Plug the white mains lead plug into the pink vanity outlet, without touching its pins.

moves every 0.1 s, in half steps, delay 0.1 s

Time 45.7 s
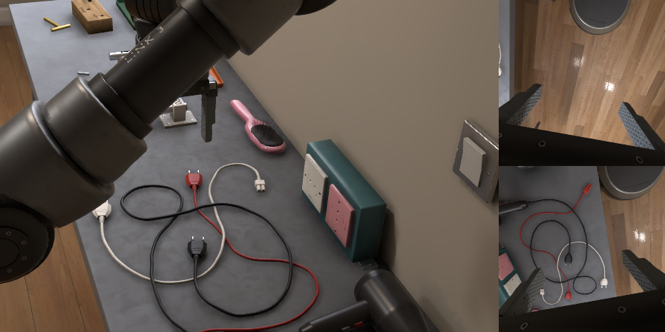C534 R478641470500600500407500463110e514554422 L364620460500600500407500463110e325543407

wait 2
R498502501501498502500
R496504505502492503500
R494508509504486505500
R492510513505480506500
R489514518506476508500
R487518522509472509500
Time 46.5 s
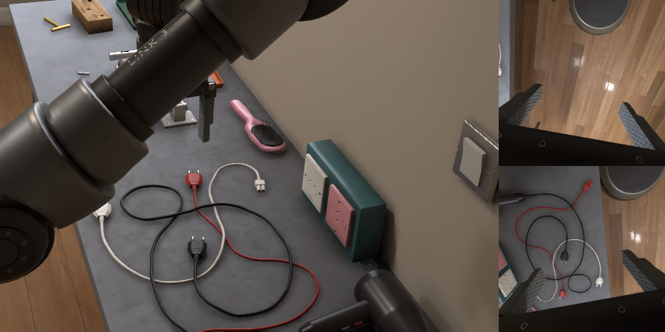C534 R477642472497600502410498456110e515555422 L364620460500600500407500463110e325543407

R483522525510466510500
R480524530513460511500
R478524534517456513500
R474526536519452513500
R473528537522450513500
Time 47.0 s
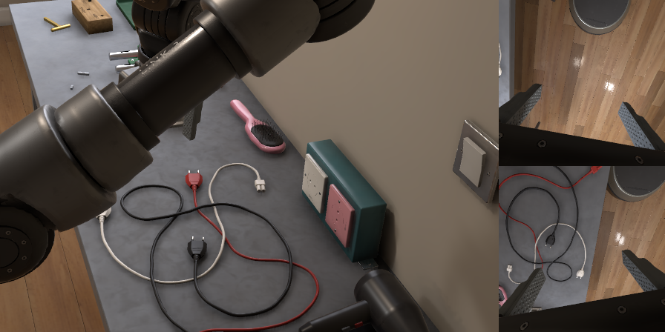C534 R473647478487599508427496431110e519563425 L364620460500600500407500463110e325543407

R471530541525448511500
R469530545530446510500
R465530548534444510500
R464530549537442510500e528578512
R465530550541442509500
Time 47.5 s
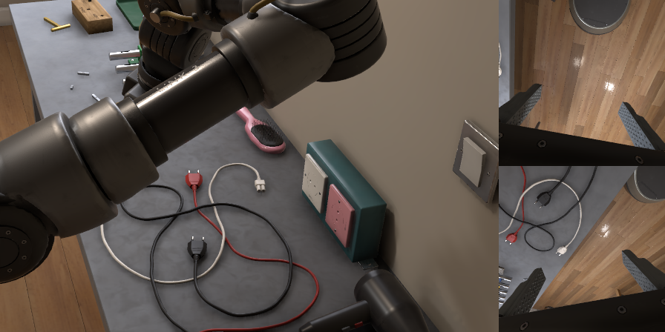C534 R465654488472594520463508407110e525575428 L364620460500600500407500463110e325543407

R465528553546442506500
R464528553548446502500
R464528553552448499500e513586511
R465528553554450495500e515590507
R466528552557452493500e509596506
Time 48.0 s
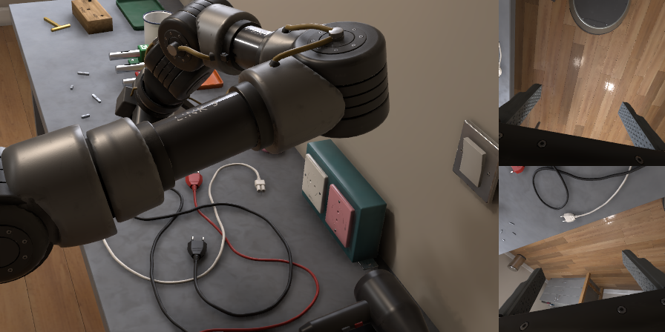C534 R457661500455582535506542410110e530594431 L364620460500600500407500463110e325543407

R470528554559458489500
R472528553559462486500
R473526552559466482500
R475528548556470479500e493600500
R479530545556472474500e489600498
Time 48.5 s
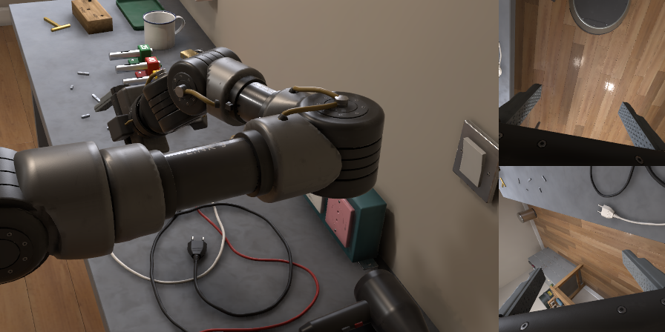C534 R450668513446566552539575446110e531615432 L365620460500600500407500463110e325543407

R483534542553476471500e485594496
R487536539552480469500e481592494
R489536535548484467500e480586493
R491538531544488465500e477584489
R492540526540490463500e473580490
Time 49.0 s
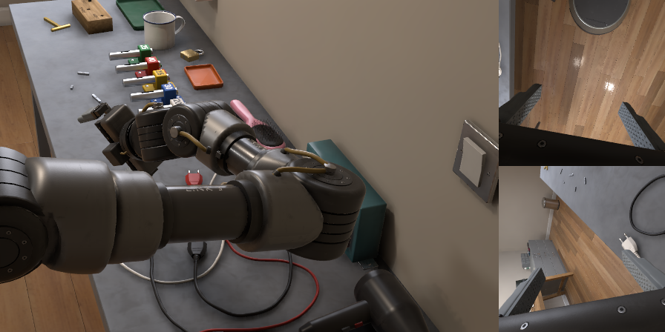C534 R446676523448552568563577489110e527638431 L364620460500600500407500463110e325543407

R492542523536492461500e470578490
R493542518532494462500e469574488
R493544515527494463500e466570488
R495544511523496461500e466564488
R494544509519496461500e466560488
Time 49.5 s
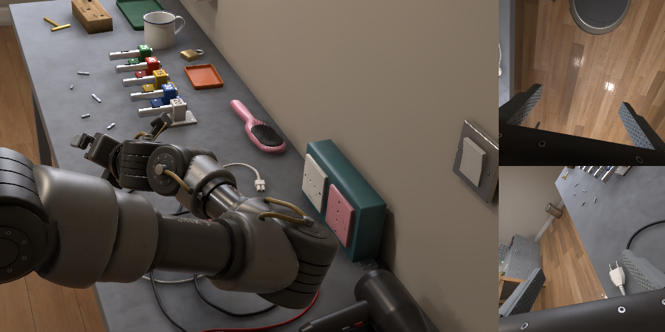C534 R445686528458546578583554514110e520656429 L364620460500600500407500463110e325543407

R494542505516496464500e466556488 L499500498
R494542502512496466500e468552486
R494540499511496467500e468548486
R493538498508496470500e469542488
R492534496506496474500e472536488
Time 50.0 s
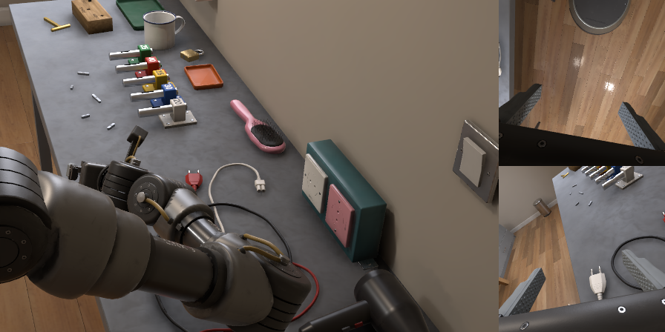C534 R443697529469546583594525522110e512669426 L364620460500600500407500463110e325543407

R494530495505496476500e476532490
R494528495502498479500e479528491
R495524496501498482500e481522494
R495516496501498487500e484516495
R498514497500498490500e488514494
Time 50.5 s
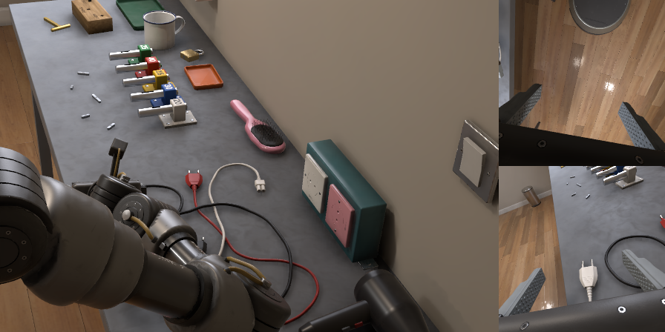C534 R442704528475549584597505525110e506676424 L364620460500600500407500463110e325543407

R498510497500498493500
hold
hold
hold
R500504503500506500460
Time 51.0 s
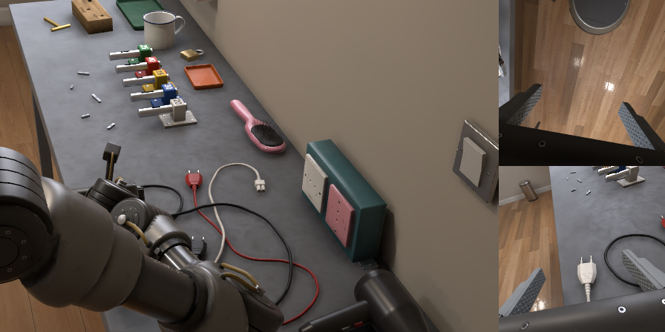C534 R441706528477550583596500527110e505678423 L364620460500600500407500463110e325543407

R499510506500510500460
R497520510500514500460
R497526512502512499460
R496532515502508499466
R496532515
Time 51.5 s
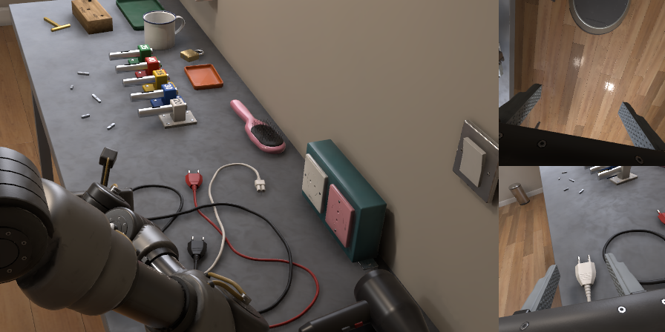C534 R441710530484550585598500519058e500681423 L364620460500600500407500463110e325543407

R498530514
R497526512
R499520508
R499514506
hold
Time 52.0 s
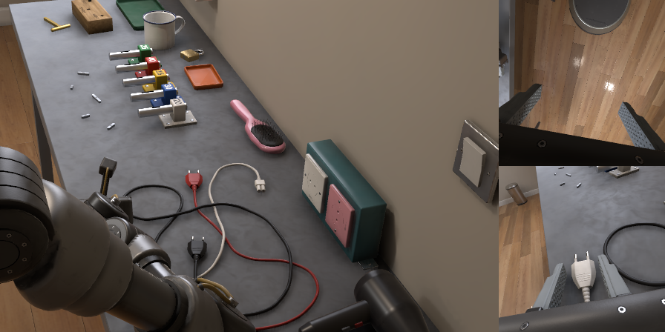C534 R440716533484550585598500518046e496684424 L364620460500600500407500463110e325543407

R498502501
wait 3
R500500500501500502460
R500500500501500502460
R500500500500500500460
R500498500500500500465
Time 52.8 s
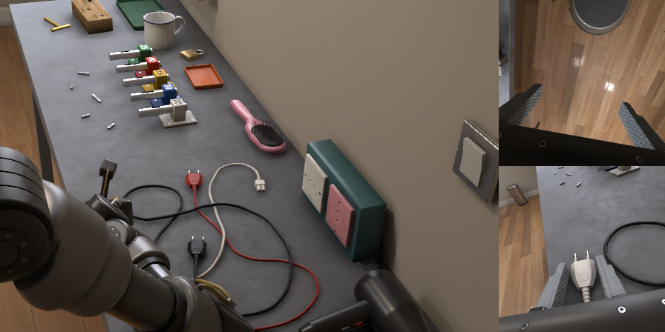C534 R440717533484549586598500518035e495684424 L364620460500600500407500463110e325543407

hold
hold
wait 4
R505480496
R512460496498502501500
R529438492498510511500e525484494
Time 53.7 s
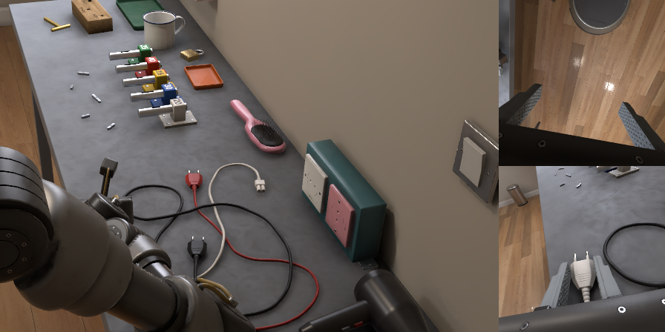C534 R441715533484549586598500518033e496684424 L364620460500600500407500463110e325543407

R541432488497520522500
R551436482497526530500
R556448482498528531500
R559460479499528533500
R560466481501528532500
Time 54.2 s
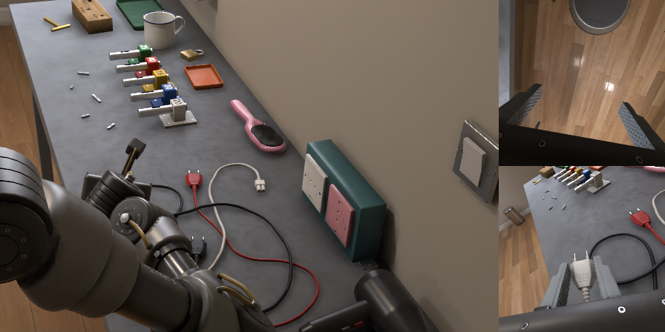C534 R451701530489549587598520501033e502681420 L364620460500600500407500463110e325543407

R562472480502528530500
R565476480504530532500
R565478480506530532500e507510452
R565480480508528531500e502512452
R565484480510528530500
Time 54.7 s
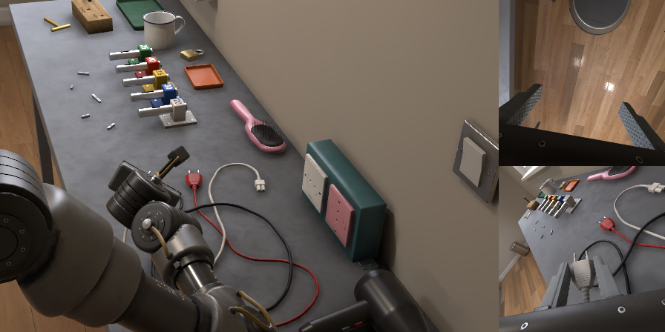C534 R466695525497545589587545480033e507680411 L364620460500600500407500463110e325543407

R565486480510528530500
R565490480511528529500
R567490480511528529500
R567494480514530529500
R567494480516530528500
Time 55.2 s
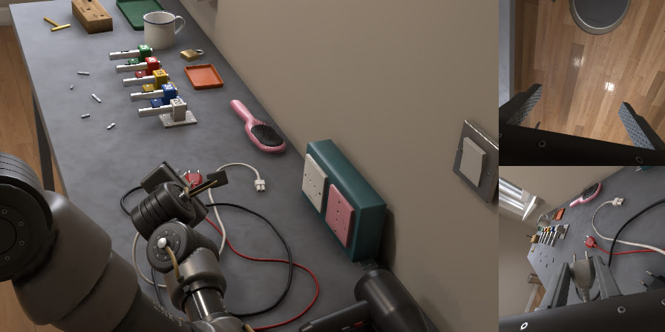C534 R482692521508538592567567467033e507683400 L364620460500600500407500463110e325543407

R567498480517530527500
R567498480519528526500
R569500482520528525500
R569502482520528525500
R571504483521530522500
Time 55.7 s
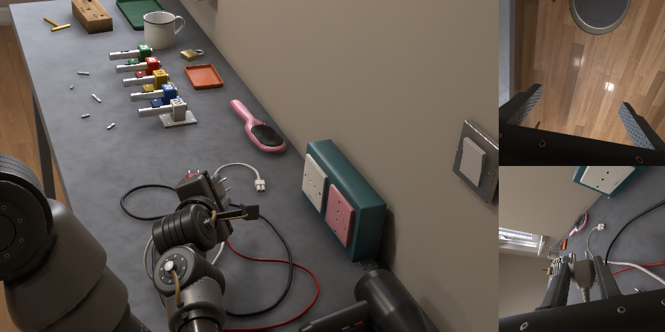C534 R498692516522527594541584465033e501688390 L364620460500600500407500463110e325543407

R569506482521530522500
R571508483524530522500
R571510485525528521500
R572512487526528518500
R572514487527528517500
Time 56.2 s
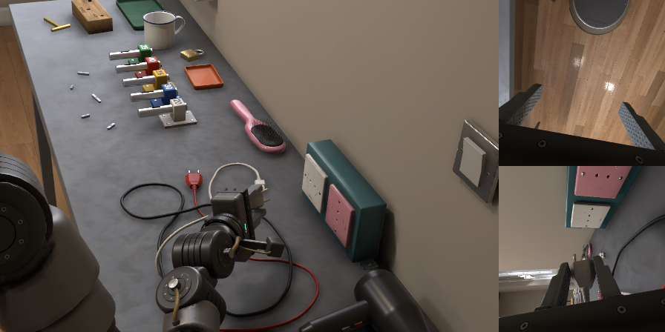C534 R515694513540516590518595475033e492694386 L364620460500600500407500463110e325543407

R573520489527530517500
R576522492529530516500
R571526495525526514500
R563528498523522511500
R554528503514514505500
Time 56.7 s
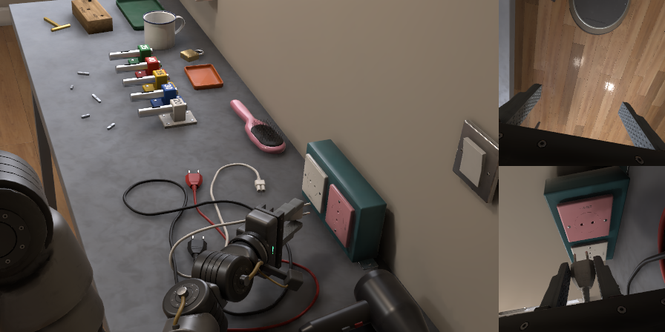C534 R532699511558503581501600495033e483699391 L364620460500600500407500463110e325543407

R542526507
R527518503501502502500
R511508502
hold
hold
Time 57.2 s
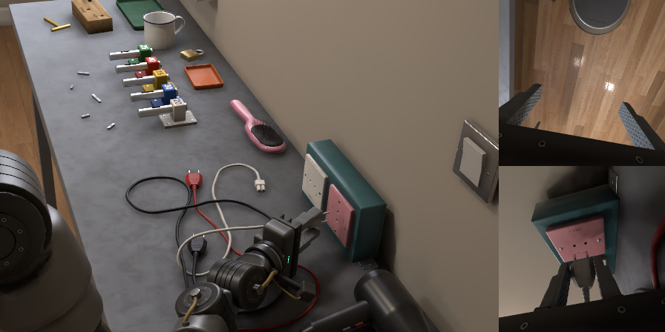C534 R539703512562501579499600500033e482699396 L364620460500600500407500463110e325543407

hold
hold
hold
R503504500
hold
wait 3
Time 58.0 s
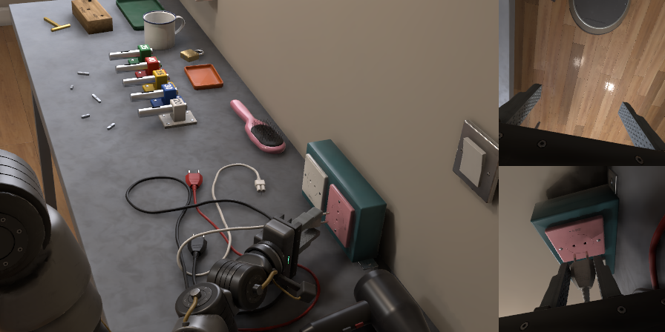C534 R539703512562501579499600500033e482699396 L364620460500600500407500463110e325543407

R510504500
R517504503
R521504505
R519506506
R514504505
hold
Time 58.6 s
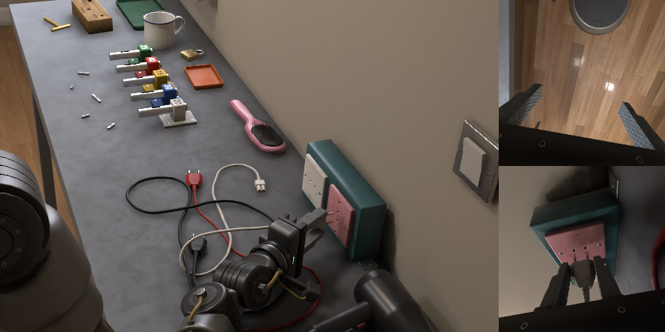C534 R542703512562501579499600500033e483698397 L364620459500600500407500463110e325543407

hold
R504504502
hold
R505506504
hold
R505506504
hold
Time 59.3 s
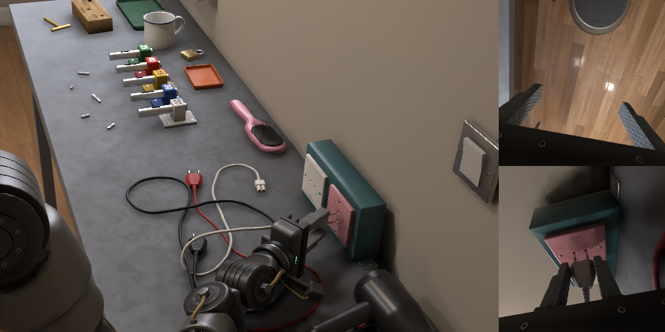C534 R543703512562501579499600500033e484698397 L364620459500600500407500463110e325543407

hold
R506506505499502498500
R510506507500502497500
R513506511
R515510511
R525512514
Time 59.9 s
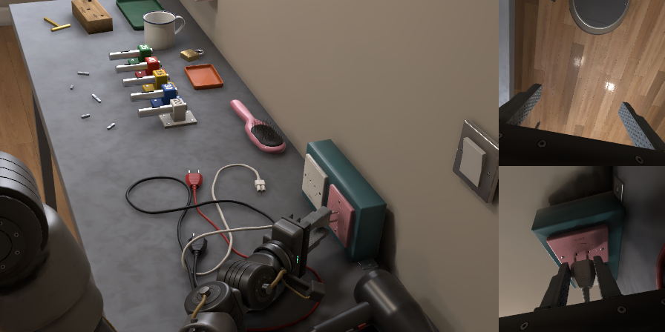C534 R543703512562499578501600500033e484697399 L363620459500600500407500463110e325543407

R535512517
R542508517
R539506516
R533506515
R536506516
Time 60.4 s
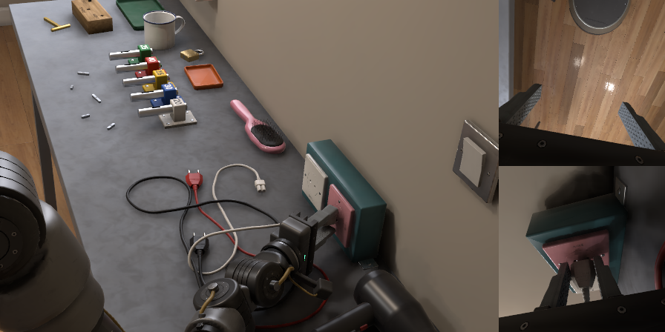C534 R546703514562500578500600500033e486696401 L363620459500600500407501463110e325543407

R538506514
R534506512
R522506506
R514506505
R508506501
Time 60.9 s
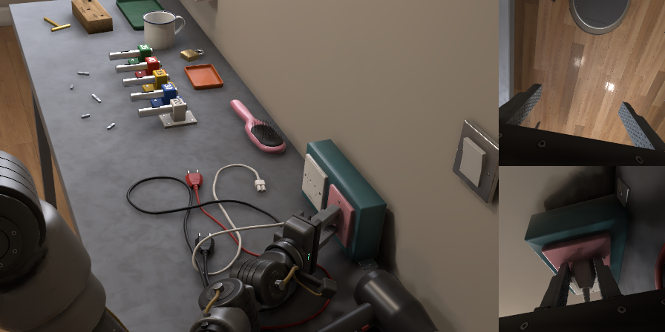C534 R548703515561500579500600500033e487696401 L363620459500600500407500463110e325543407

R504506499
R502506499
hold
hold
hold
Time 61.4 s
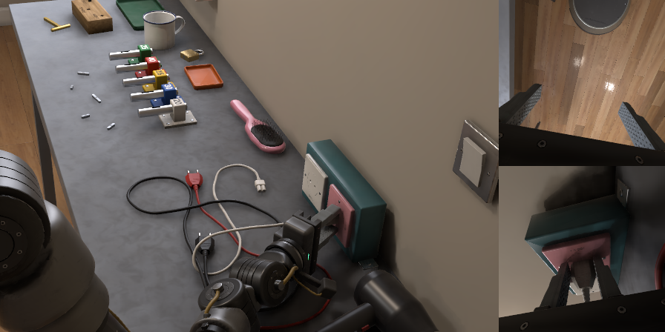C534 R548703515561500579500600500033e487696401 L364620459500600500407500463110e325543407

R502506499500502500522
hold
hold
R501508502
hold
hold
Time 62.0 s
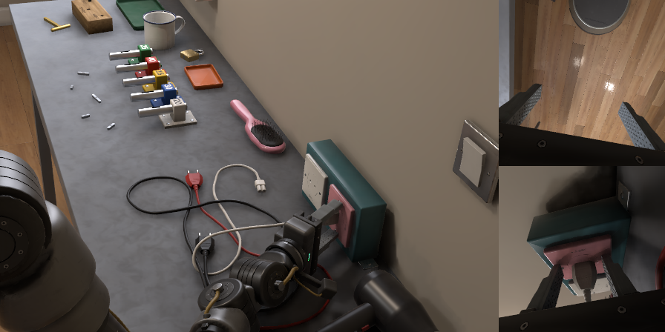C534 R548703514562499578500600501055e487696401 L364620459500600500407500463110e325543407

hold
hold
R497508502
R494508495
R491508484
R486502471
